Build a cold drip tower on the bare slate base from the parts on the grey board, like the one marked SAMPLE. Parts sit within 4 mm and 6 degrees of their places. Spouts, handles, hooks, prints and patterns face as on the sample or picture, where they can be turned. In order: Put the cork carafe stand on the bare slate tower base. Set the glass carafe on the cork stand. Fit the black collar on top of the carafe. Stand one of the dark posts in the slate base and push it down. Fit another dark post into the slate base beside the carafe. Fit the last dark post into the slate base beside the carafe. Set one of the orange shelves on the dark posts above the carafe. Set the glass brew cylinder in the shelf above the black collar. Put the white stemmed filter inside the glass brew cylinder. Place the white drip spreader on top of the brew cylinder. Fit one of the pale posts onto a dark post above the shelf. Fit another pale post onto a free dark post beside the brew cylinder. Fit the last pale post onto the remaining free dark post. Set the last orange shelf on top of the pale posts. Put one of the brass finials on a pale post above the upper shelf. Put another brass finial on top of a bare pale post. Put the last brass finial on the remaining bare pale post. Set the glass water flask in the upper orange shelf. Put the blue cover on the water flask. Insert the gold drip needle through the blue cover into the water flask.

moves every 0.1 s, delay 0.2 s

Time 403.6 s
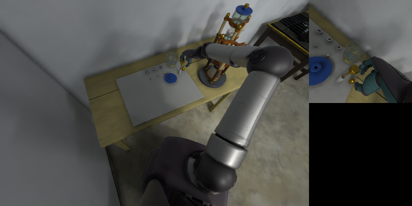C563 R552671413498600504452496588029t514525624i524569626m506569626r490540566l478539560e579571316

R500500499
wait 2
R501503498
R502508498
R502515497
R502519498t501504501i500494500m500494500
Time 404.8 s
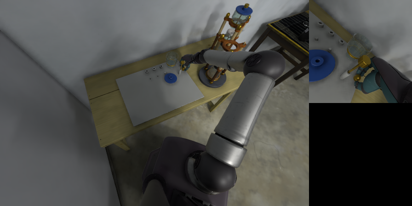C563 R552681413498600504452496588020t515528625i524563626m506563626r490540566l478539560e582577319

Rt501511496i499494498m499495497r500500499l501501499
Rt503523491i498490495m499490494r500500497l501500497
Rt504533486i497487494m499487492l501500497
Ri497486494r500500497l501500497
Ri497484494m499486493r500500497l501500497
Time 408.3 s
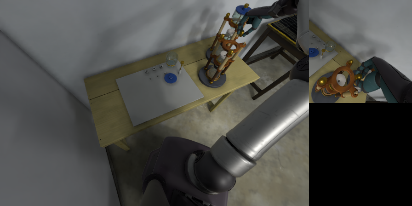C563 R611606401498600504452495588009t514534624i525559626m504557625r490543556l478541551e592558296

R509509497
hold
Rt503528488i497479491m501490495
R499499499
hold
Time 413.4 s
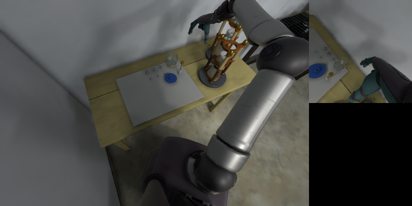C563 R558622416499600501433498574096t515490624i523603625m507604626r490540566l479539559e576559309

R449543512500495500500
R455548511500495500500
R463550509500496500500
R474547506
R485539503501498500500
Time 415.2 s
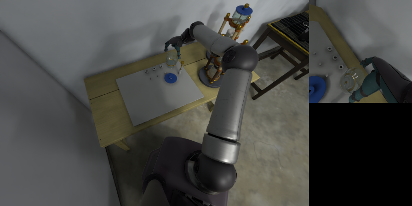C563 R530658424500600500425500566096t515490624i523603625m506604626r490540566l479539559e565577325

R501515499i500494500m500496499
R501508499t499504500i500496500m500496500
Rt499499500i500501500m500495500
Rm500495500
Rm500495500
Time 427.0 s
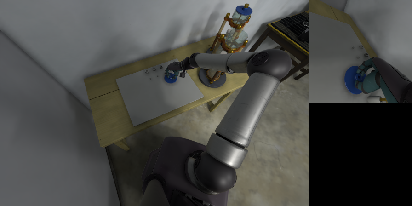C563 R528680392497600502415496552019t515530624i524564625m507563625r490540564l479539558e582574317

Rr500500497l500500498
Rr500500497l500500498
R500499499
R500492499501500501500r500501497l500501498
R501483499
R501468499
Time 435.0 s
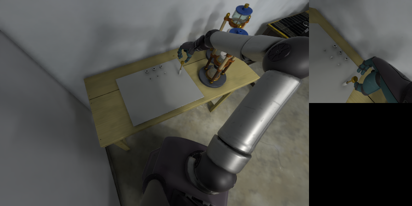C563 R544650404497600503438496578030t515524624i524569625m506569625r490540566l479539560e578557306

hold
R501505500501500500500
R502511500t500505500i500495500m500495500
R502517500
R501516499t500505500i500495500m500495500
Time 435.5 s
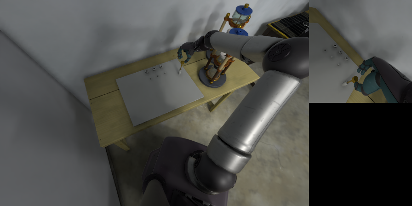C563 R544651404497600504438496578030t515525624i524569625m506569625r490540566l479539560e578557306

R500511499t500504500i500495500m500495500
Rt500504500i500495500m500495500
Rt500501500i500494500m500495500
Rt500499500i499500500m501495500
Rt500504499i499497499m500499499
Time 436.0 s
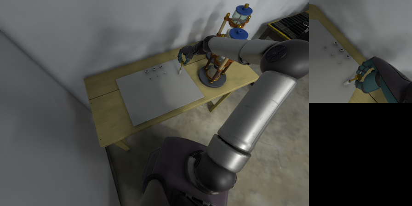C563 R544657404497600504438495578016t515530625i524562626m506561626r490540566l479539560e580560308

Rt501511497i499496498m500498498r500500498l500500498
Rt501513497i499495498r500500497l501500497
Rt501511497m500497498
Ri499494499r500500497l501501497
Ri499493498r500500497
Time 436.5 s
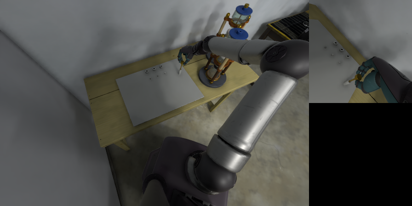C563 R544657404497600504438495578015t515531624i524561626m506560625r490540564l479539558e580560308

Rm500496499l500500498
R501498499r500500497l500500498
R501491499t501511497l500500498
R501482499r500501497l500501498
R500468499m500496498l500501498
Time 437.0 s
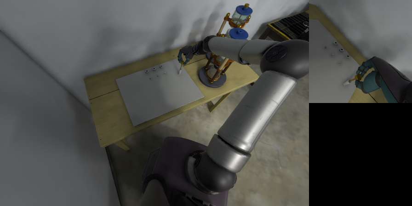C563 R545657404497600504438495578014t515531624i524561626m506560625r490540560l479540554e580560308

R500456499t502512497r500501498
R502443499i499493498r500501498l500501499
R506435498500501500500t502513496m500495498l500501499
R511431497500503500500r499501499e485474478
R515430497500505500500i498492497r499501499
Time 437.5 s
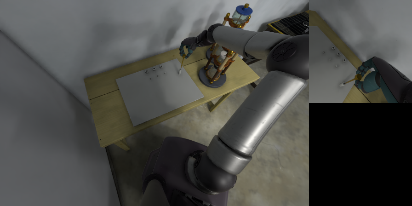C563 R545640404498600504438495578014t515531624i524561626m506560625r490541557l478541552e577554303

R520432497500506500500r500502499
R524433497500507500500
R531436496500509500500
R534437495500510500500
R538440495500511501500
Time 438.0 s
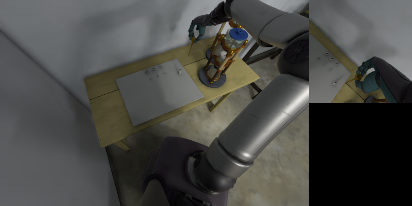C563 R553611403498600504444495583014t515531624i524561625m507560625r490543556l478542551e572544294

R541442495500512501500
R544445494500513500500
R547447494499514500500
R550450494499514500500
R553453494500515500500
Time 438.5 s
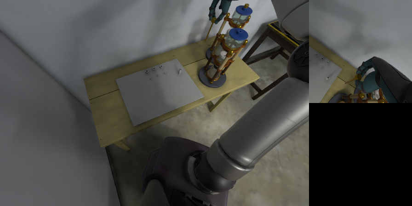C563 R569586402498600505459495591014t515531624i524561625m507560625r490543556l478542551e570540288

R555459493500516500500
R556465493500517500500
R552476494500515500500
R544487495500513500500
R531500496500509500500
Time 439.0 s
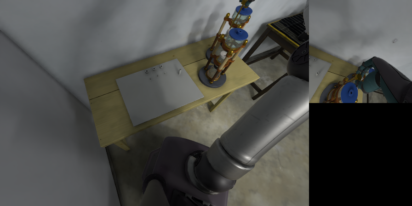C563 R593568399499600504482495598014t515531624i524561625m507560625r490543556l478542551e573542290

R519507496500506500500
R509509497
R503505498500501499500
R500501499
hold
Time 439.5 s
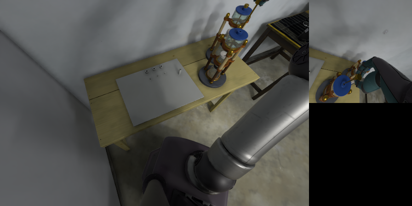C563 R603568398499600504493496600014t515531624i524561625m507560625r490543556l478542551e575544291

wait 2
R499501498
R497503497501500499500
R497504497
R498504497
R499505498500500499500
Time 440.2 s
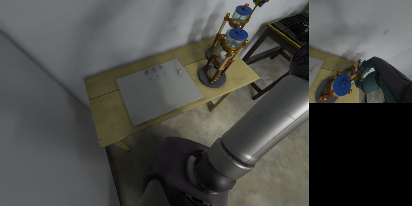C563 R603569398500600504493496600014t515531624i524561625m507560625r490543556l478542551e575543290

R500506498
R500506498
R500505498
R500503499
hold
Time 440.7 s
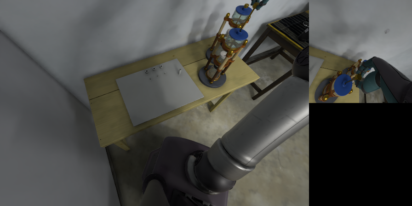C563 R603572398501600505493495600014t515531624i524561625m507560625r490543556l478542551e574542288

hold
hold
R500506498
R500513498
R501521498
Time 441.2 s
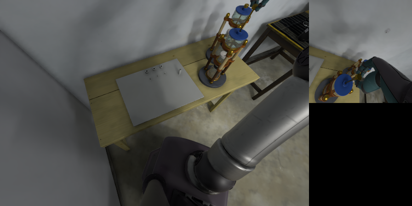C563 R603573398501600505493495600014t515531624i524561625m507560625r490543556l478542551e574542288

R500524499
R500527499
R500527499
R500528498
R500527498
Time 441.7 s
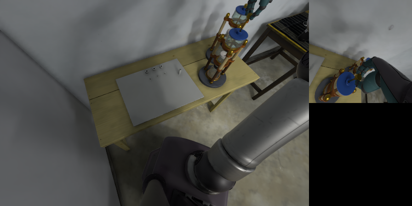C563 R603583398501600505493495600014t515531624i524561625m507560625r490543556l478542551e574541286

R500527498
R500525499t503513496i499493498m499495498
R500520499
R500514499
R500507499
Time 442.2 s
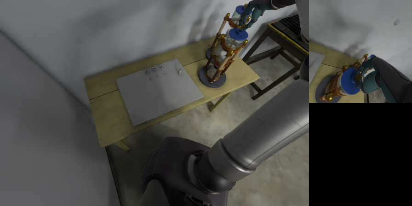C563 R603595398501600505493495600014t516532624i524561626m506559625r490543556l478542551e575541285

Ri498492498m500497499
hold
hold
R500499499t500506498i499496498m500498499
Rt500499500i501500500m500499500
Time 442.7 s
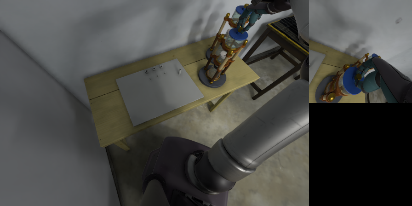C563 R603597398501600505493495600014t516532624i524562626m506559625r490543556l478542551e575541286

Rt500498500i500502500m500502500
Rt500496500i500504500m500505500
Rt500494500i500507500m500509500r500499502l500499501
Ri500506499r500496504l501497503
Rt499498500i499503499r500499505l501498505
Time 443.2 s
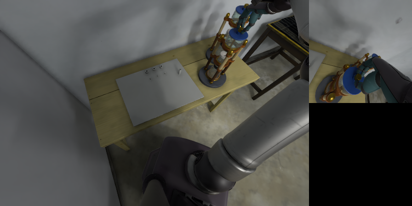C563 R603597398501600505493495600020t516528624i524565626m506562625r490543556l478542551e575541286

R500498499i499500500r500499503
R500492499r499501505l500500502
R500484498t500494500i500506500m501507500l500500502
R500473495t500482500i500518500m501518500
R499465489t500481500i500518500m500518500r500500502l500500502
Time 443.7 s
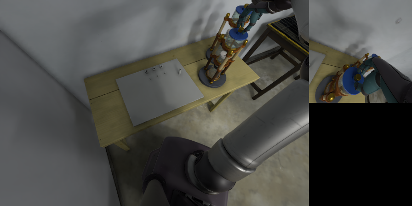C563 R603596398501600505493495600029t515525624i524569626m506569625r490541562l479539556e575541286

R499465475t500487500
R499471460l501500502
R499481447r500499501
R499489442
R499494445
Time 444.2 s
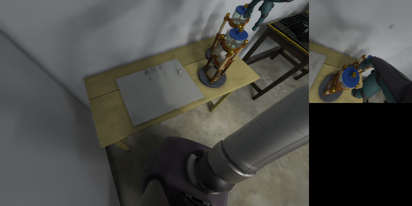C563 R603583389501600505493495600067t515506624i524587626m506588625r490541565l479539559e572537279

R499496450
R499496461
R500497471
R500498484
hold
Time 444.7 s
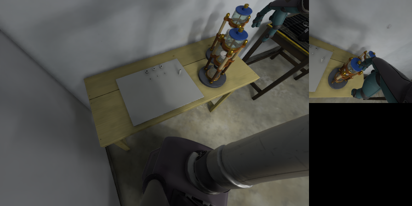C563 R602581368502600505493495600067t515506624i524587626m506588625r490540566l479539559e563529263

hold
hold
hold
hold
hold
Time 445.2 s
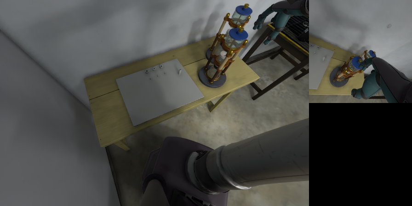C563 R602581365501600505493495600067t515506624i524587626m506588625r490540566l479539559e561529260

hold
hold
hold
hold
hold
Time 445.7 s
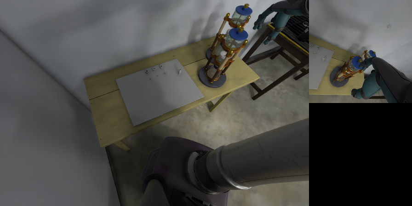C563 R602581365501600505493495600067t515506624i524587626m506588625r490540566l479539559e561529260

done
